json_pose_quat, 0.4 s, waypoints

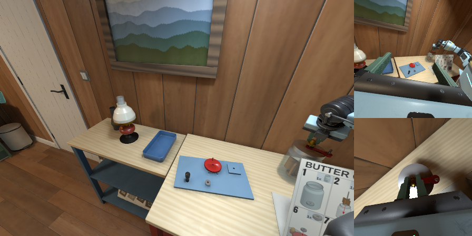R 396 -718 1078, 23 -41 -88, -89 -46 -2, 17. L 367 202 1364, 45 -88 -14, -89 -46 2, 110. Base. Camera 124 -24 1450, 83 -23 -51, -27 -96 0
{"right": {"position": [0.396, -0.718, 1.078], "rotation": [0.120, 0.828, -0.505, 0.212], "gripper": 0.017}, "left": {"position": [0.367, 0.202, 1.364], "rotation": [0.346, 0.650, -0.386, 0.555], "gripper": 0.110}, "base": [0.000, 0.000, 0.000]}

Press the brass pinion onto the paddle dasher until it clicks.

{"right": {"position": [0.397, -0.718, 1.066], "rotation": [0.119, 0.831, -0.501, 0.212], "gripper": 0.000}, "left": {"rotation": [0.349, 0.651, -0.384, 0.554]}}
